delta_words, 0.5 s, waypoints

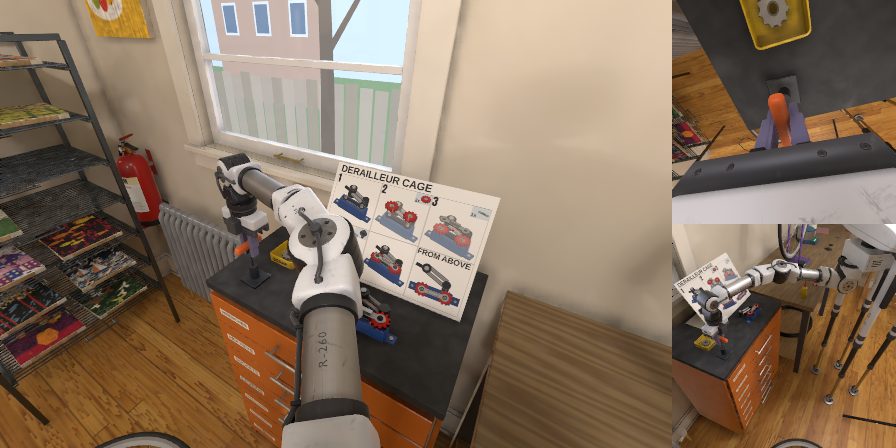R -220 494 634, 0 100 1, 82 1 -57, 15. Base. Head -8 33. Camera 594, 0 55 84, 100 0 0

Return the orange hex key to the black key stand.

R down 1 tipaway 0 open 21 B500500500
